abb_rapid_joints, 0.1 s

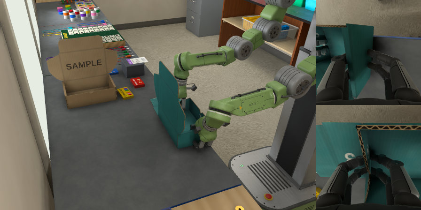R joints -8 15 41 40 32 -106 -48, 622 -126 779, 15 -1 -99, 0 100 -1, 0, tips 19 -4 144, 18 10 142, -18 7 142, -18 -8 143. L joints 4 26 33 30 65 -111 -59, 618 114 790, -1 -49 -87, 2 87 -49, 3, tips 19 3 141, 18 -16 145, -18 -17 145, -18 5 141. Torso joints 674. Base. Camera 1080 885 1534, -29 -79 -55, -94 35 0
T_ROB_R: MoveAbsJ [-8.1,14.6,41.4,39.7,32.0,-105.8,-48.4], vmax, fine, tool0;
T_ROB_R: g_MoveTo 0.0;
T_ROB_R: Set_thumb [18.5,-3.7,144.5];
T_ROB_R: Set_index [18.4,9.7,141.7];
T_ROB_R: Set_middle [-18.4,6.7,142.4];
T_ROB_R: Set_ring [-18.4,-7.6,142.6];
T_ROB_L: MoveAbsJ [4.0,26.3,32.7,29.6,65.2,-111.3,-59.1], vmax, fine, tool0;
T_ROB_L: g_MoveTo 3.4;
T_ROB_L: Set_thumb [18.6,2.9,141.3];
T_ROB_L: Set_index [18.4,-16.5,144.9];
T_ROB_L: Set_middle [-18.4,-17.0,145.0];
T_ROB_L: Set_ring [-18.4,5.0,141.4];
Set_torso [673.7];
Set_base [0.0,0.0,0.0];

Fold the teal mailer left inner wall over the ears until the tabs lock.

T_ROB_R: MoveAbsJ [-8.2,14.1,40.2,40.1,31.2,-103.5,-49.4], vmax, fine, tool0;
T_ROB_R: Set_thumb [17.9,1.7,143.2];
T_ROB_R: Set_index [18.4,-5.8,134.8];
T_ROB_R: Set_middle [-18.4,-4.0,137.4];
T_ROB_R: Set_ring [-18.4,5.2,136.6];
T_ROB_L: MoveAbsJ [4.1,27.2,32.1,29.0,66.2,-111.2,-59.6], vmax, fine, tool0;
T_ROB_L: g_MoveTo 0.0;
T_ROB_L: Set_thumb [18.6,-15.5,130.4];
T_ROB_L: Set_index [18.4,17.1,124.6];
T_ROB_L: Set_middle [-18.4,15.8,125.6];
T_ROB_L: Set_ring [-18.4,-25.7,121.6];
Set_base [0.0,0.1,0.0];
